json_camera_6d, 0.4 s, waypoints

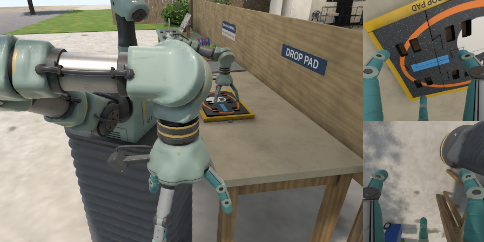R -2 154 450, 2 89 45, 37 -42 83, 142, tips 0 -82 147, 71 41 147, -71 41 147. L 232 -122 1481, 2 89 45, -35 -42 84, 140, tips 0 78 147, 68 -39 147, -67 -39 147. Base. Camera 1498, -2 -89 -45
{"right": {"position": [-0.002, 0.154, 0.450], "rotation": [-0.928, -0.155, 0.340, 0.373, -0.424, 0.825], "gripper": 0.142, "thumb": [0.000, -0.082, 0.147], "index": [0.071, 0.041, 0.147], "middle": [-0.071, 0.041, 0.147]}, "left": {"position": [0.232, -0.122, 1.481], "rotation": [-0.938, 0.171, -0.303, -0.347, -0.416, 0.840], "gripper": 0.140, "thumb": [0.000, 0.078, 0.147], "index": [0.068, -0.039, 0.147], "middle": [-0.067, -0.039, 0.147]}, "base": [0.000, 0.000, 0.000]}

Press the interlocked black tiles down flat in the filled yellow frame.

{"right": {"position": [-0.002, 0.154, 0.450], "rotation": [-0.928, -0.155, 0.340, 0.373, -0.424, 0.825], "gripper": 0.142, "thumb": [0.000, -0.082, 0.147], "index": [0.071, 0.041, 0.147], "middle": [-0.071, 0.041, 0.147]}, "left": {"position": [0.227, -0.101, 1.512], "rotation": [-0.994, 0.060, -0.088, -0.105, -0.443, 0.890], "gripper": 0.141, "thumb": [0.000, 0.078, 0.147], "index": [0.067, -0.039, 0.147], "middle": [-0.067, -0.039, 0.147]}, "base": [0.000, 0.000, 0.000]}
